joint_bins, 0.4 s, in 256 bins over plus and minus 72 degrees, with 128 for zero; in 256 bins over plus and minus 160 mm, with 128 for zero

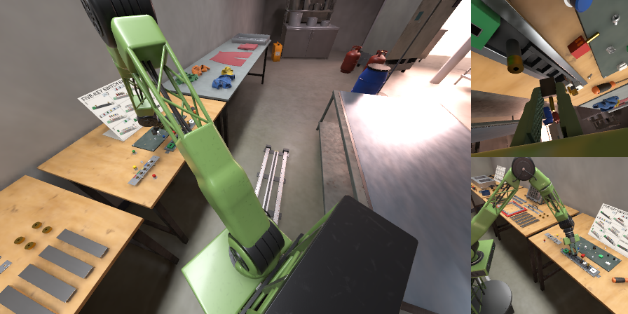R joints -1 40 113 -70 39 -31, 831 -134 56, 17 -58 -79, 98 9 15, 21. Torso joints 556. Base. Camera -2 141 676, 50 -46 -74, -68 -74 0

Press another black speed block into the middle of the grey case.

131 131 127 119 124 90 29 128 128 128 128
